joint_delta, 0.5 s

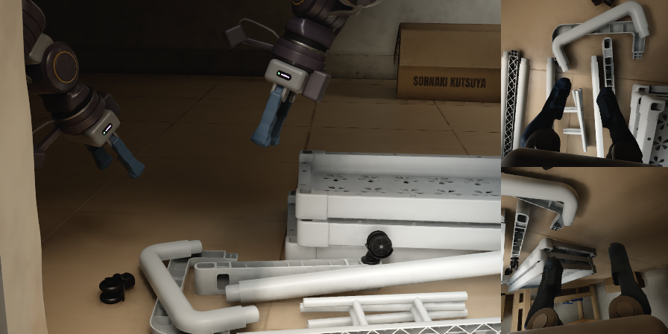R joints 45 21 18 92 -12 9 12, -23 -151 176, -42 42 -81, -71 -71 0, 54. L joints 60 6 24 112 -5 50 46, 83 48 240, 4 -37 -93, -92 36 -18, 31. Torso joints 58. Base. Camera 948 -48 442, -96 8 -27, 8 100 0

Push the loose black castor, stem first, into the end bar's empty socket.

R496499500500498503499500 L496499497501496504498500 B559488519
